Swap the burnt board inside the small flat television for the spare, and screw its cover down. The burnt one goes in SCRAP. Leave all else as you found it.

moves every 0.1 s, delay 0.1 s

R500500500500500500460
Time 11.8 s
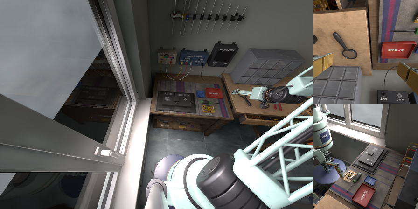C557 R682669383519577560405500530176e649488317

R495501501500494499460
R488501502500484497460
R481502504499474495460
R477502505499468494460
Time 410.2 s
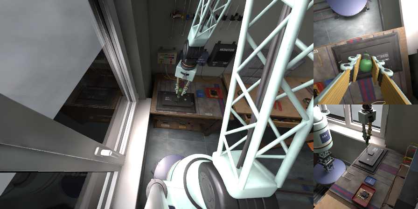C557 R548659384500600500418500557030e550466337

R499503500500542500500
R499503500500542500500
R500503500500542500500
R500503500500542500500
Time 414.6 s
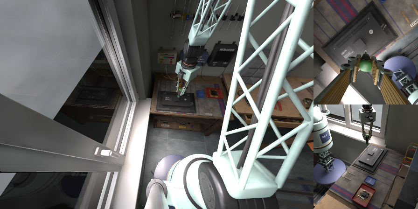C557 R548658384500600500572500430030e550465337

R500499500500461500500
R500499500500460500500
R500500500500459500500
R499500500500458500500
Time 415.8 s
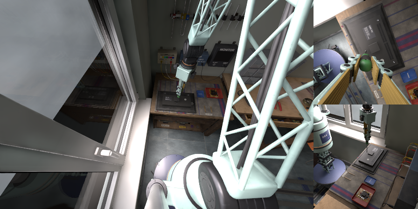C557 R548658384500600500547500588030e550465337

R500500499500458500500
R500499499500459500500
R500499500500459500500
R500500500500459500500
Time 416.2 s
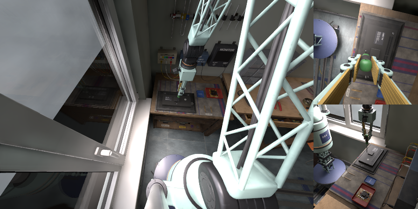C557 R548658384500600500486500599030e550465336

R500500500500459500500
R500500500500458500500
R500500499500458500500
R501500499500459500500
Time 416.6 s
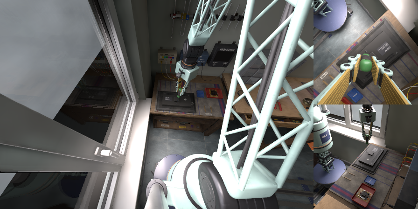C557 R548658383500600500431500572030e550465337

R501501500500459500500
R500502500500463500500
R500504500
R500505500500501500500
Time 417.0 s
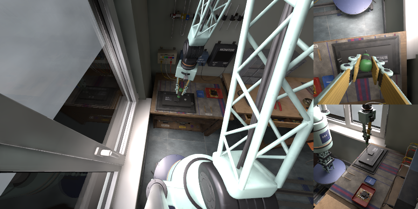C557 R548659383500600500403500525030e550466337

R500504500500522500500
R500503500499535500500
R500503499500541500500
R500503499500542500500
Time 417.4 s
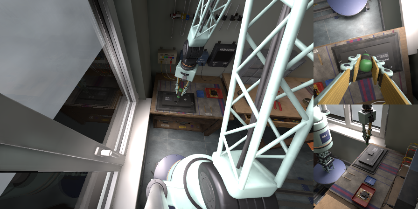C557 R548659384500600500413500550030e550466338

R499503500500542500500
R499503501499542500500
R500503500500542500500
R500503499500542500500
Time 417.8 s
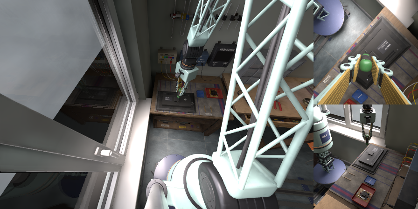C557 R548659384500600499466501594030e550466338

R500503500500542500500
R500503501500542500500
R500503500500542500500
R500503500500542500500
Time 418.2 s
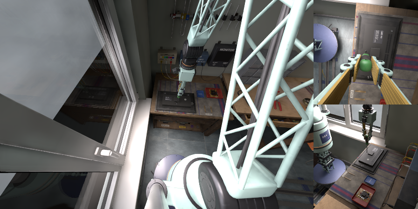C557 R548659384500600500519500598030e550466338

R500503500500542500500
R500503500500543500500
R500503500500542500500
R500503500500542500500
